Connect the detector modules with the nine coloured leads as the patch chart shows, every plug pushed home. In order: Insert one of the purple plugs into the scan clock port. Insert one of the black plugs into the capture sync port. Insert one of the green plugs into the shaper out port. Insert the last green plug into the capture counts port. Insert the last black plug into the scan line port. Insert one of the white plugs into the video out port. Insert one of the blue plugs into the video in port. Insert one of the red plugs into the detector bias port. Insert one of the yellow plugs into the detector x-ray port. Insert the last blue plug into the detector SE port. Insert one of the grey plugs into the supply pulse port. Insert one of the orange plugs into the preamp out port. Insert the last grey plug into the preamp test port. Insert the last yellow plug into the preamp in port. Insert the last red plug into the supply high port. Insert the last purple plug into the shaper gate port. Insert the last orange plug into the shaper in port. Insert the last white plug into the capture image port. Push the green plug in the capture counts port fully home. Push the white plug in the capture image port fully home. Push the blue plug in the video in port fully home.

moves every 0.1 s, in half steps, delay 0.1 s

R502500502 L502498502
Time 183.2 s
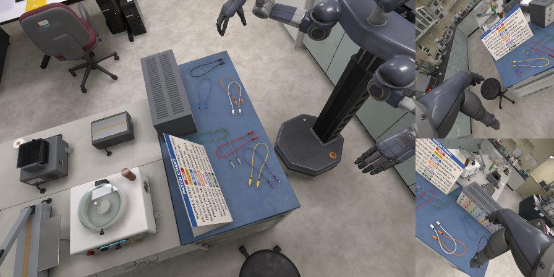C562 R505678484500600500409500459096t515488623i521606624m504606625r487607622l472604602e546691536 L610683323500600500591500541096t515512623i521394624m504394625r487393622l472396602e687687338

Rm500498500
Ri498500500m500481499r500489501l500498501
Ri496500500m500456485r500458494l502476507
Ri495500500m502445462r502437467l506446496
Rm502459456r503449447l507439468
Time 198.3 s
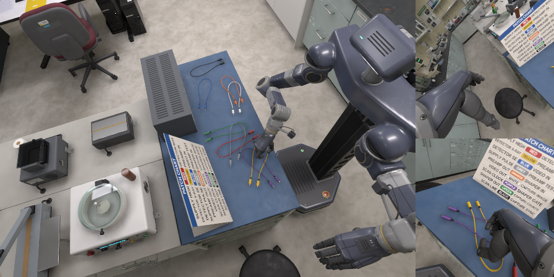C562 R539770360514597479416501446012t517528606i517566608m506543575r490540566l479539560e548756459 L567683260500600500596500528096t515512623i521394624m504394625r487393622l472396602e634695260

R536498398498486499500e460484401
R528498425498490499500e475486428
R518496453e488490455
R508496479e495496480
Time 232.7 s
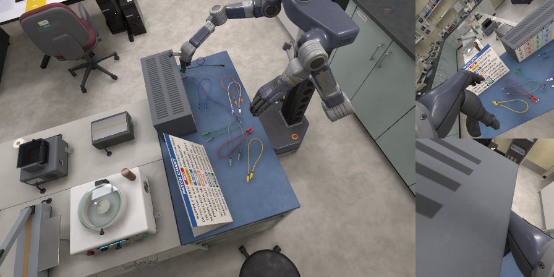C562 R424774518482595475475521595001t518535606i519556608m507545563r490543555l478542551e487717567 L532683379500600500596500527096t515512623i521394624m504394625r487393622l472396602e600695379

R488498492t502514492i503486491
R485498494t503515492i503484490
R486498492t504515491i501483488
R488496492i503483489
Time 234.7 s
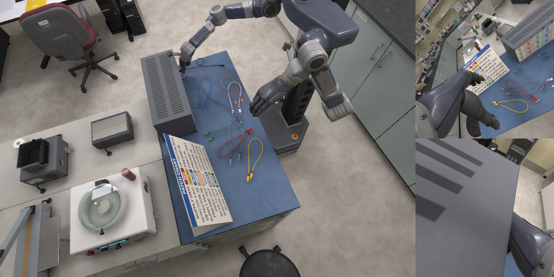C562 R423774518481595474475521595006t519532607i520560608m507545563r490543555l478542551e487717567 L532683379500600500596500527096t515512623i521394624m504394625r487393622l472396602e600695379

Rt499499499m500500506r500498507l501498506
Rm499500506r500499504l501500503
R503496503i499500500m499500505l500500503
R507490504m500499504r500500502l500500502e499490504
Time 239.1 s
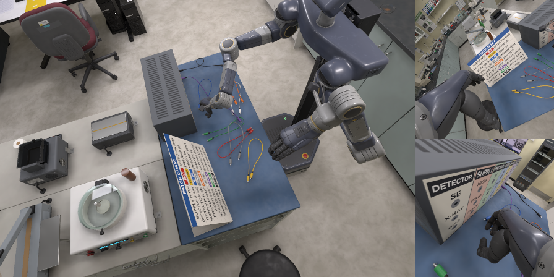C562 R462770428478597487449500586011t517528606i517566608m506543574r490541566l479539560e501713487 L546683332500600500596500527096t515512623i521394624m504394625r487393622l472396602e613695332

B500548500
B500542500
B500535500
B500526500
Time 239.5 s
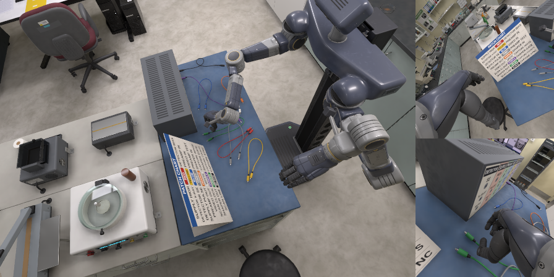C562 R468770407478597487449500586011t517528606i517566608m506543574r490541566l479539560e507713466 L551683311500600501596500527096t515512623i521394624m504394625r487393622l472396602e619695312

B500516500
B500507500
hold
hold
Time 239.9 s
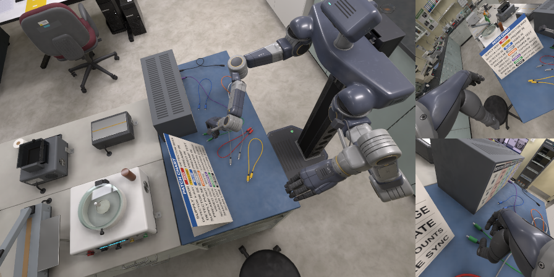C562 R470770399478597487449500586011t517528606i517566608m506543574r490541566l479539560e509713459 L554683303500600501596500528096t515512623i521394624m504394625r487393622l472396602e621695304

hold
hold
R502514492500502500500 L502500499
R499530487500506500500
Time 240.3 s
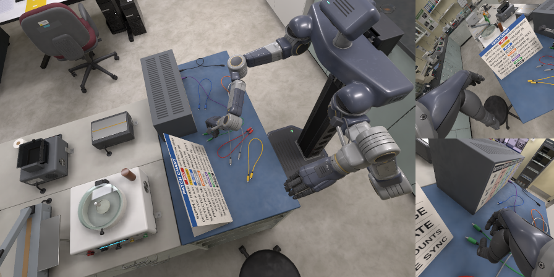C562 R470770400478597487449500586011t517528606i517566608m506543574r490541566l479539560e509713458 L553683304500600500596500527096t515512623i521394624m504394625r487393622l472396602e621695304

R498542485500508500500
R498546485500508500500
R497542489
R497532495
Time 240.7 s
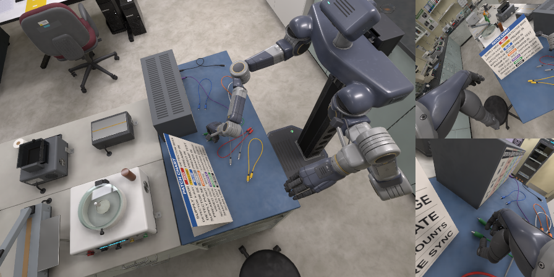C562 R469779396477597488453500588011t517528606i517566608m506543574r490541566l479539560e513718452 L553683304500600500596500527096t515512623i521394624m504394625r487393622l472396602e621695304

R498520501 L503498503
R499512504
hold
hold
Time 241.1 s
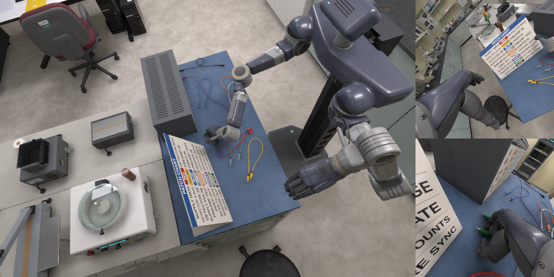C562 R468784395477597488453500588011t517529606i518565608m506543574r490541566l479539560e514720450 L553683304500600500596500527096t515512623i521394624m504394625r487393622l472396602e621695304

Rt500504501i500496500
Ri500495500
hold
Rt500503500i501495500
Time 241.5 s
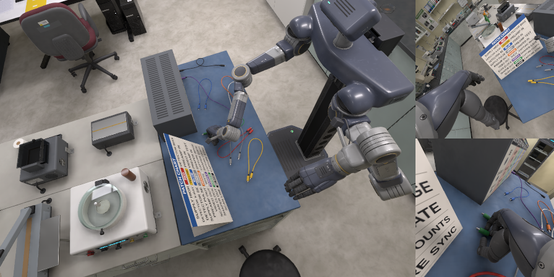C562 R468784395477597488453500588007t517531606i518563608m506543574r490541566l479539560e514720450 L553683304500600500596500527096t515512623i521394624m504394625r487393622l472396602e621695304

Ri501495500
Rt500502500i501495500
Rt500499500i500499500
Rt501505497i501494496m500500499r500500499l500500499
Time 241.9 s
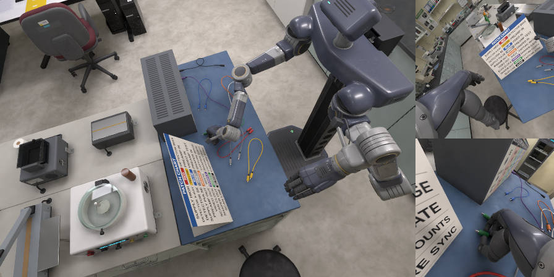C562 R468784395477597488453500588002t518533606i519558608m506543574r490541566l479539560e514720450 L553683304500600500596500527096t515512623i521394624m504394625r487393622l472396602e621695304

Rt501512493i502489492m500500497r500500497l500500497
Rt502517491i503485490l501500497
Rt501513493i502487492m500500497r500500497
Rt501510496i502490496m500500497r500500497l501501497
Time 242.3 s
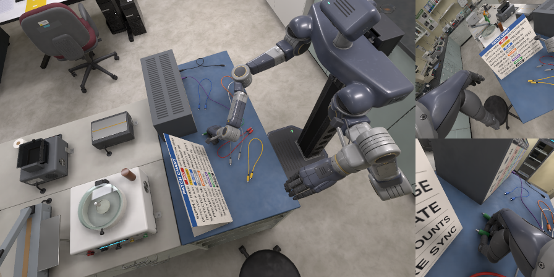C562 R468784395477597488453500588000t518535605i519556606m506544572r490541563l479539557e514720450 L553683304500600500596500527096t515512623i521394624m504394625r487393622l472396602e621695304

Rt500506498i500493498m500500497
Rm500500497r500500497l500500498
Rt501508496i501491495m500500497r500500497l500500498
Rt501511495i502489494m500500497l500500498
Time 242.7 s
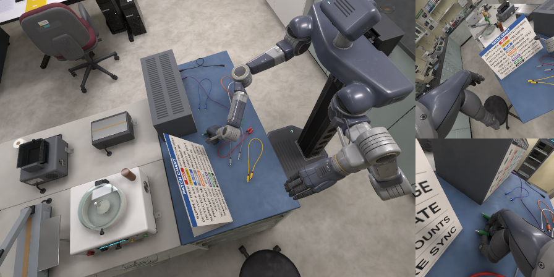C562 R468784395477597488453500588000t518535606i519556608m506544568r490540560l479540554e514720450 L553683304500600500596500527096t515512623i521394624m504394625r487393622l472396602e621695304

R501498502t501512494i502488493m500500497r500501497l500501498
R501488502t502511495i502489494m500500497
R501472504t501509496i501492496m500501498l500501499e495482505
R499452510t502507496i498494496r499501499l500501499e488472511
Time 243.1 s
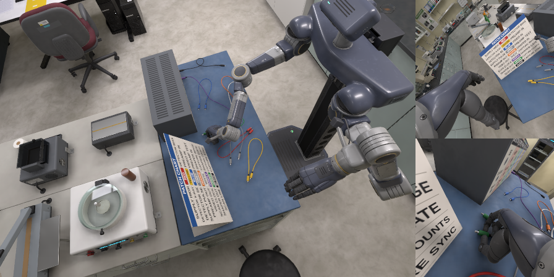C562 R468783395477597488453500588000t517535606i523555607m506544564r490541557l479540552e514720450 L553683304500600500596500527096t515512623i521394624m504394625r487393622l472396602e621695304

R497438524m500501499e483470524
R495434546498502499500i500493496r499501499l500501499e477470552
R490438570494504498500t501508496i500492496r500501499e473474571
R486456594495506496500t501510495i501490494e477484593
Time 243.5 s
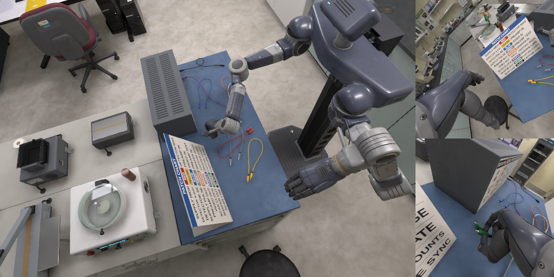C562 R467771400477597488454500589001t518535606i520556607m506545563r490542556l478542551e510714457 L553683304500600500596500527096t515512623i521394624m504394625r487393622l472396602e621695304

R483474612495508496500t501512494i502488493r500501500e484494606
R481488617493508496500t502514493i503487492e493500610
R480496619493508496500t502515491i503485490e503502611
R480498619493508496500t502516491e513504608
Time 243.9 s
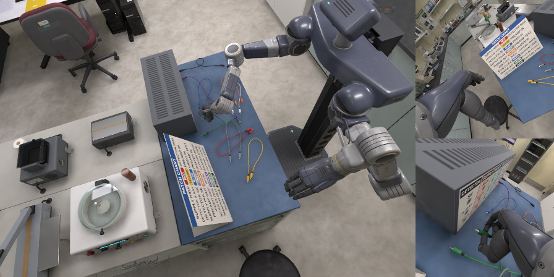C562 R464764423479596484459506591000t518535605i520556607m506545562r490543556l478542551e506712481 L553683304500600500596500527096t515512623i521394624m504394625r487393622l472396602e621695304

R480498619493508496500t501512494i502489494e522504606
R480498621492508498500t501507497i502493496m500501499r500501499e529504602
R480500621492508498500t501506497i501493496e535502595
R482500620493510496500e541502589
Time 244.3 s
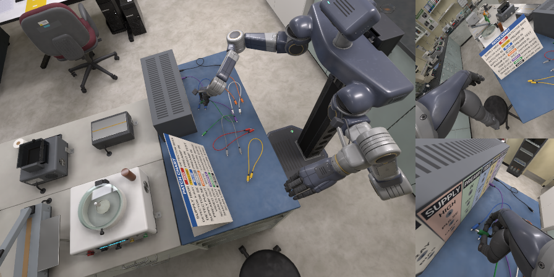C562 R459764449480596480464512593000t518535606i521556608m506545562r490543556l478542551e511712505 L553683304500600500596500527096t515512623i521394624m504394625r487393622l472396602e621695304

R483502618493508496500m500500501e544502579
R483508612492506498500e545504569
R483516603494506498500e542508556
R488528586496506499500e535514539
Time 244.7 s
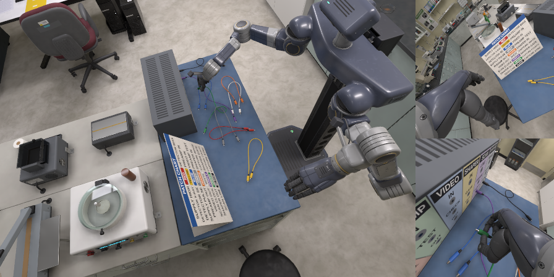C562 R455765474481595475470519594001t519535606i519556608m506546562r490544555l478542550e521713523 L553683304500600500596500527096t515512623i521394624m504394625r487393622l472396602e621695304

R492534564e524518524
R495530540e516512515
R498520522e509510507
R499508510
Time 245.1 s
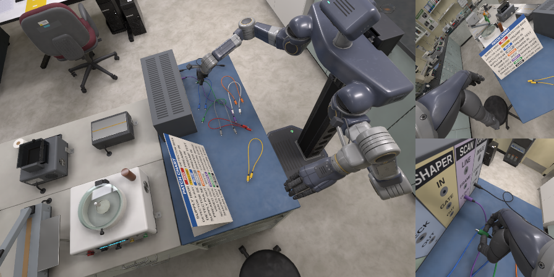C562 R452772488481595474473521594001t519535606i519556608m506546563r490544555l478542550e527716530 L553683304500600500596500527096t515512623i521394624m504394625r487393622l472396602e621695304

hold
hold
hold
R502500501
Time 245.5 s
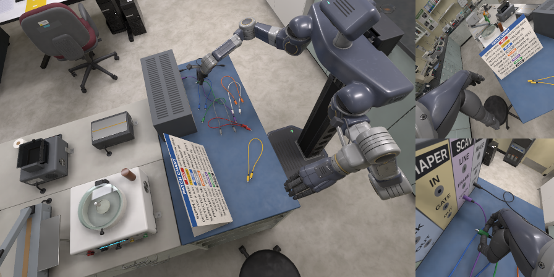C562 R452773490481595474473521594001t519535606i519556608m506546563r490544555l478542550e527717530 L553683304500600500596500527096t515512623i521394624m504394625r487393622l472396602e621695304

hold
R502500499
hold
hold
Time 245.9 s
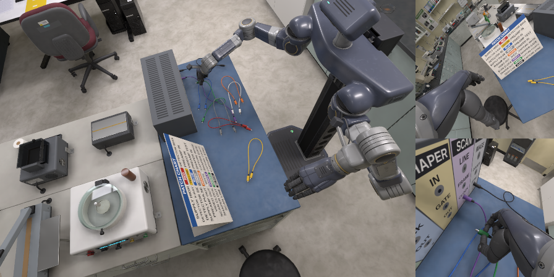C562 R452773489481595474473520594001t519535606i519556608m506546563r490544555l478542550e527717530 L553683304500600500596500527096t515512623i521394624m504394625r487393622l472396602e621695304

hold
R490500499501500498500
R473500499502500494500
R460500495502500492500
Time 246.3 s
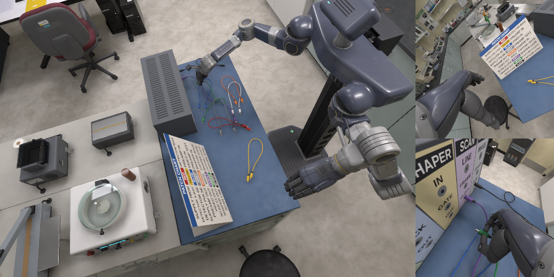C562 R450773489482595474473520594001t519535606i519556608m506546563r490544555l478542550e527717529 L553683304500600500596500527096t515512623i521394624m504394625r487393622l472396602e621695304

R456502494503500490500
R464500496502500492500
R476498497501500496500
R490498499t500507497
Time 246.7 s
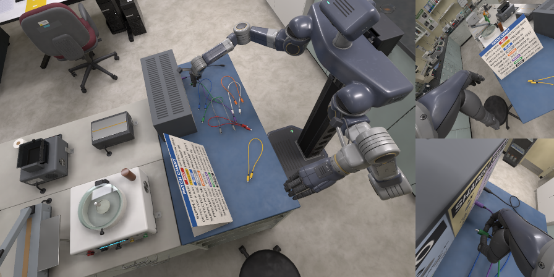C562 R442774488488596476474521594001t519535606i519556608m506546563r490544555l478542550e520716521 L553683304500600500596500527096t515512623i521394624m504394625r487393622l472396602e621695304

Re493492494
hold
hold
hold
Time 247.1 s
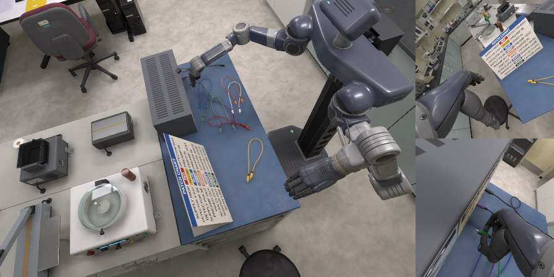C562 R441774488488596476475520595001t518535606i519556608m506546563r490544555l478542550e518714519 L553683304500600500596500527096t515512623i521394624m504394625r487393622l472396602e621695304

hold
hold
R492500500501502498500
R482500499501504496500
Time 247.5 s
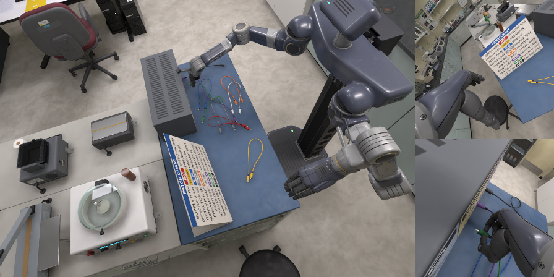C562 R440774488488596476475520595001t518535606i519556608m506546563r490544555l478542550e518714519 L553683304500600500596500527096t515512623i521394624m504394625r487393622l472396602e621695304

R478500496
R483498495
R487498496
R488498499
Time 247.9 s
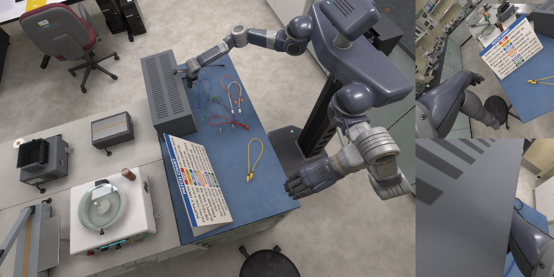C562 R436774487490597477477520595001t518535606i519556608m506546563r490544555l478542550e515714514 L553683304500600500596500527096t515512623i521394624m504394625r487393622l472396602e621695304

R490498499
R492498498
R493498496
R491498493
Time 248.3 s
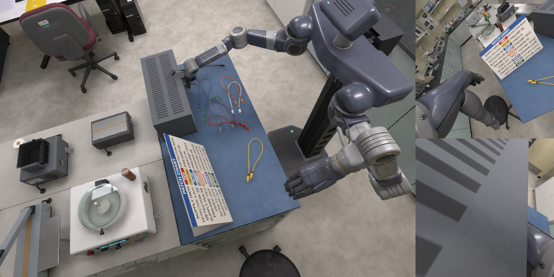C562 R434774486490597477477520595001t518535606i519556608m506546563r490544555l478542550e514714511 L553683304500600500596500527096t515512623i521394624m504394625r487393622l472396602e621695304

R490498493t501509496i501491495
R490500493t502511495i501490494
R490500491t503512494i502488493
R488500490t503514492i503487491
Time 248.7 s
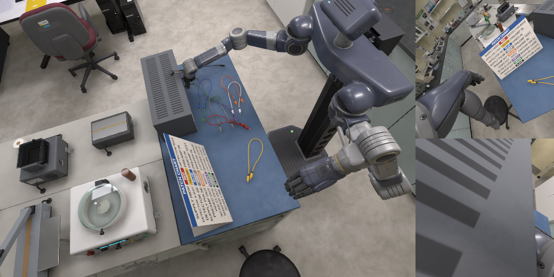C562 R432774485490597477477520595001t517535605i519556608m506546563r490544555l478542550e513714509 L554682305500600500596500527096t515512623i521394624m504394625r487393622l472396602e621695304

R486498490t503515491i503485490
R486498490t504516491i503484489
hold
R492500491
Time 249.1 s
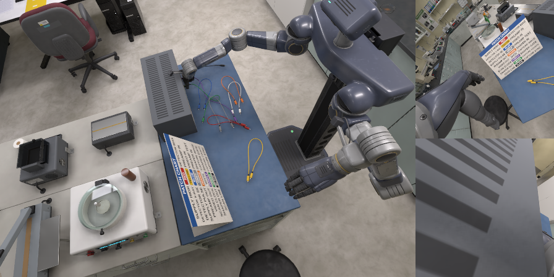C562 R431774485490597477477520595000t516536605i519556607m506546563r490544555l478542550e512714507 L553682305500600500596500527096t515512623i521394624m504394625r487393622l472396602e621695304

hold
hold
R502498499
R511498505
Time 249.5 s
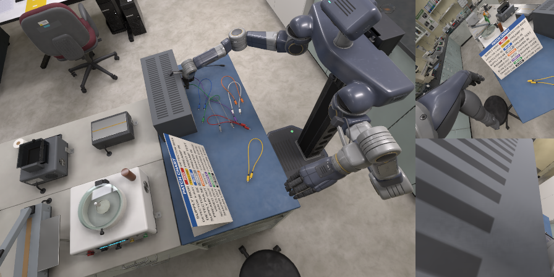C562 R431774485489597477477520595000t517536605i519556607m506546563r490544555l478542550e512714507 L554682305500600500596500527096t515512623i521394624m504394625r487393622l472396602e621695304

R511498505
Rt503514493i502486491
R508498502t502509495i501490494m500500499
hold
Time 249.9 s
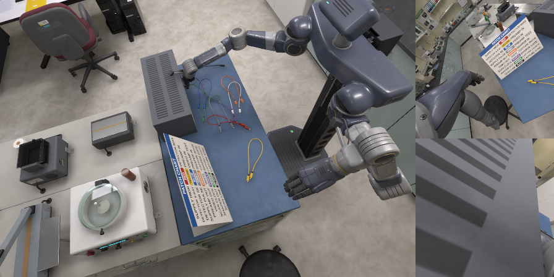C562 R432774485489597477476520595000t519536605i519556607m506546563r490544555l478542550e513714510 L553683304500600500596500528096t515512623i521394624m504394625r487393622l472396602e621695304

Rt501511494i502488493
Rt501514493i503487492m500499501
Rt501513494
Rt500506497i500494497m500500501
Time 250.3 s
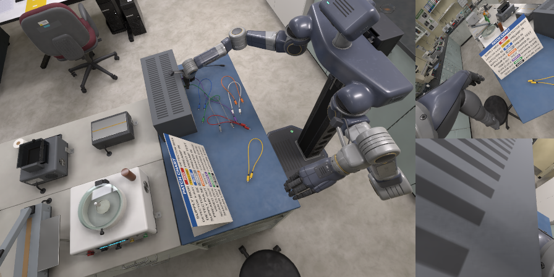C562 R432774485489597477476520595000t519535605i519556607m506545562r490544555l478542550e513714510 L553683304500600500596500528096t515512623i521394624m504394625r487393622l472396602e621695304

Rt500499500i500501500m500501499
Rt500498500i500502500
Rt500497501i500503500
Rt500496501i500503500
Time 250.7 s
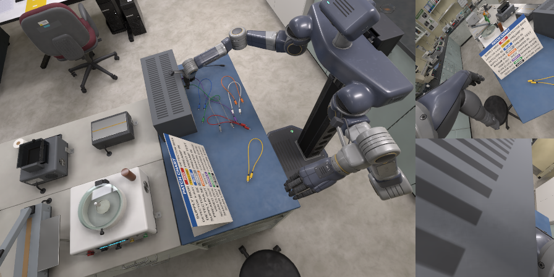C562 R432774485490597477476520595004t519533606i519558608m506546562r490544555l478542550e513714510 L553683304500600500596500527096t515512623i521394624m504394625r487393622l472396602e621695304

Rt499493501i499507500m500499504r500499502l500499501
Rm500499506r500498506l501498505
Rt498499499m500498508r500496506l500498504
Rm500499508r500498506l501498506
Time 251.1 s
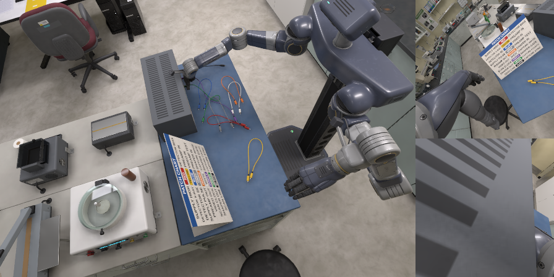C562 R433774486490597477477520595013t519526607i518564608m506545566r490542559l478540553e513714510 L553683304500600500596500527096t515512623i521394624m504394625r487393622l472396602e621695304

Rt499502500r500500504
R506492502m500500504r500501503l501500504
R512484503r500500502l500500502
R522472504e509482521
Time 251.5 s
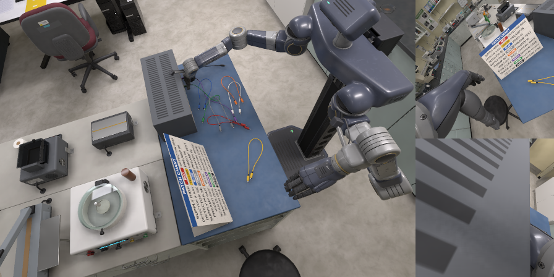C562 R433773486489597477476520595011t517528607i518565608m506544573r490541564l479539558e514714510 L553683304500600500596500527096t515512623i521394624m504394625r487393622l472396602e621695304

R534460499500498500500r500499501l500500501
R542454479499492502500
R548458456501484502500r500500501
R559468434503476503500
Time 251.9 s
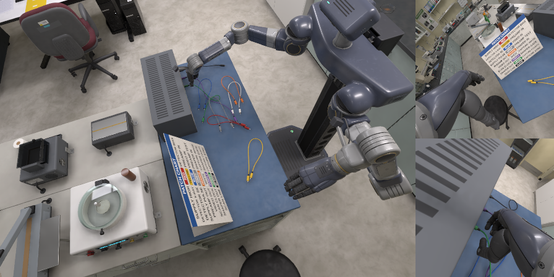C562 R441765482489597476472520594011t517529607i518565608m506543574r490540566l479539560e516710516 L553683304500600500596500527096t515512623i521394624m504394625r487393622l472396602e621695304

R565476417505470504500e499486502
R569482405505464505500e495488495
R573486398505460505500e491494487
R575488397503460505500e486498475
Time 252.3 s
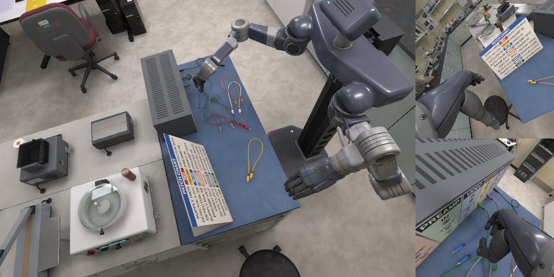C562 R455760463491597478449515585011t517529607i518565608m506543574r490540566l479539560e516708518 L553683304500600500596500527096t515512623i521394624m504394625r487393622l472396602e621695304

R577488399503460505500e485498473
R575488399502460507500e480496461
R575490399502460509500e478494454
R575488399502460509500e478496448
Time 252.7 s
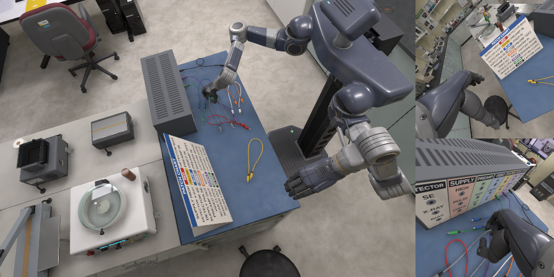C562 R471757440492597478425509566011t517529607i518565608m506543574r490540566l479539560e513707511 L553683304500600500596500528096t515512623i521394624m504394625r487393622l472396602e621695304

R574488401500460506500e479496444
R574490401500460506500e479494436
R572488400500460508500e481494430
R568488407498466508500e485496427
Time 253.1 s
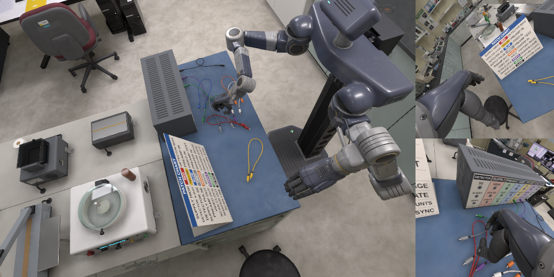C562 R488755418493597477409503540011t517529607i518565608m506543574r490540566l479539560e508706498 L553683304500600500596500528096t515512623i521394624m504394625r487393622l472396602e621695304

R564490416498474506500e489498428
R549494437499484502500e493496436
R530496461
R516494482498498499500
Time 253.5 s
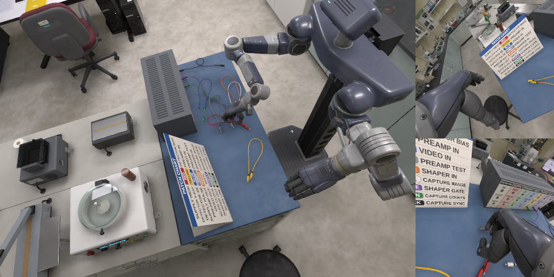C562 R500754401494597476403500525011t517529607i518565608m506543574r490540566l479539560e506704482 L554683304500600500596500528096t515512623i521394624m504394625r487393622l472396602e621695304

hold
hold
hold
R501500502
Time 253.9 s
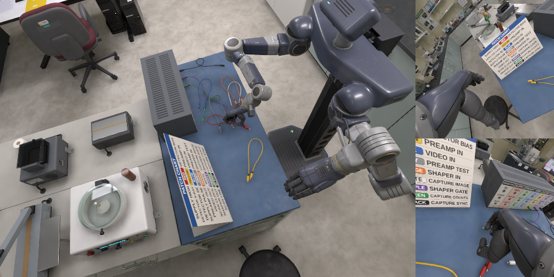C562 R501753399494597475403500524011t517529607i518565608m506543574r490540566l479539560e506705480 L553683304500600500596500527096t515512623i521394624m504394625r487393622l472396602e621695304

hold
B500498500
B500490500
B500476500
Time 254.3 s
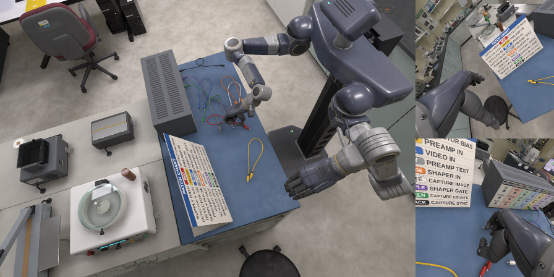C562 R501753400494597475403500524011t517529607i518565608m506543574r490540566l479539560e505705480 L553683304500600501596500527096t515512623i521394624m504394625r487393622l472396602e621695304

B500462500
B501451500
B501444500
B501442501
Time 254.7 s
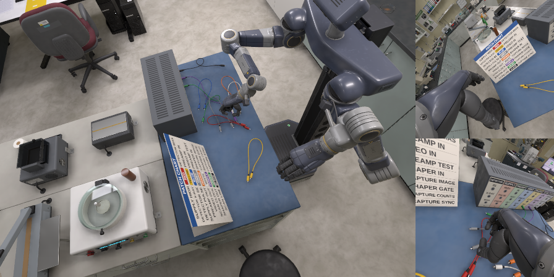C562 R495753417494597475403500524011t517529607i518565608m506543574r490540566l479539560e501705495 L548682322500600500596500527096t515512623i521394624m504394625r487393622l472396602e616694319

B500445501
B500452500
B500463500
B501476500
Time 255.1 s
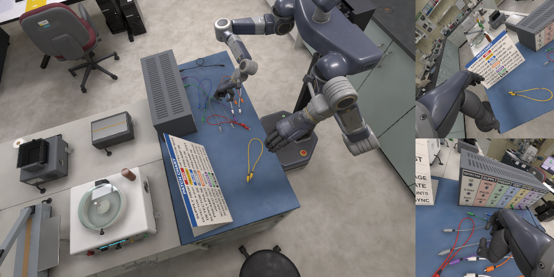C562 R489753440494597475403501524011t517529607i518565608m506543574r490540566l479539560e494705517 L542682345500600500596500528096t515512623i521394624m504394625r487393622l472396602e610695342

hold
hold
hold
hold
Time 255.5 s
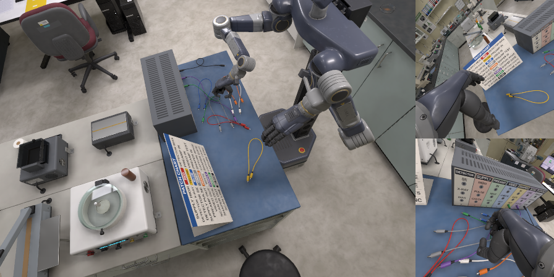C562 R488753443494597475403501524011t517529607i518565608m506543574r490540566l479539560e492705523 L540683348500600500596500528096t515512623i521394624m504394625r487393622l472396602e608695348

hold
hold
hold
hold
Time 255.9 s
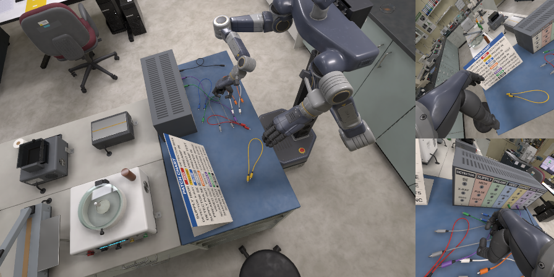C562 R488753443494597475403501524011t517529607i518565608m506543574r490540566l479539560e493705523 L540682348500600500596500528096t515512623i521394624m504394625r487393622l472396602e608695348

hold
hold
R486508498
R464518494
